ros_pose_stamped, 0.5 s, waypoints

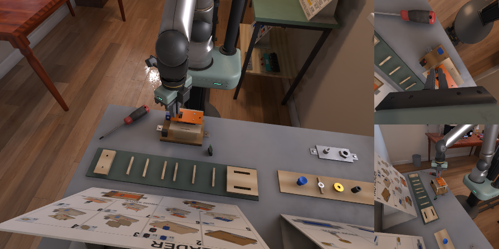R 467 -29 865, 0 0 -100, -87 49 0, 7. Camera 874 52 1359, -59 -6 -80, -14 99 3
pose: {position: {x: 0.4670, y: -0.0295, z: 0.8652}, orientation: {x: -0.504, y: 0.864, z: 0.002, w: 0.000}}
gripper: {position: 0.0075}

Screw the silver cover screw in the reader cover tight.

pose: {position: {x: 0.4670, y: -0.0293, z: 0.8654}, orientation: {x: -0.076, y: 0.997, z: 0.000, w: -0.002}}
gripper: {position: 0.0000}
